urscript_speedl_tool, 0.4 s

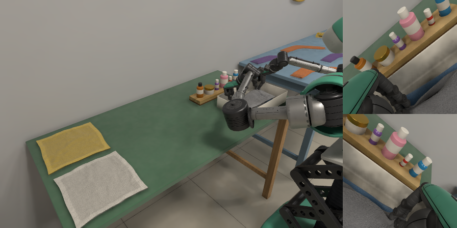R 474 642 1292, -1 100 0, -60 0 80, 0, tips 12 44 123, 26 50 126, 6 63 122, -10 43 56, -22 42 51. L 302 642 1165, 0 100 0, 60 0 -80, 0, tips 16 -34 123, 25 -48 125, 7 -46 125, -10 -43 56, -22 -42 51. Base. Camera 694, -2 53 85, 100 4 0

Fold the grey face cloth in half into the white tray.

speedl(in_tool([0.000, 0.008, 0.007, 0.00, 0.00, 0.00]), a=5) # right
rq_move(255) # right
set_thumb([0.000, 0.000, 0.000]) # right
set_index([0.000, 0.000, 0.000]) # right
set_middle([0.000, 0.000, 0.000]) # right
set_ring([0.000, 0.000, 0.000]) # right
set_little([0.000, 0.000, 0.000]) # right
speedl(in_tool([0.000, -0.009, 0.008, 0.00, 0.00, 0.00]), a=5) # left
rq_move(255) # left
set_thumb([0.000, 0.000, 0.000]) # left
set_index([0.000, 0.000, 0.000]) # left
set_middle([0.000, 0.000, 0.000]) # left
set_ring([0.000, 0.000, 0.000]) # left
set_little([0.000, 0.000, 0.000]) # left
set_base([0.000, 0.000, 0.000])
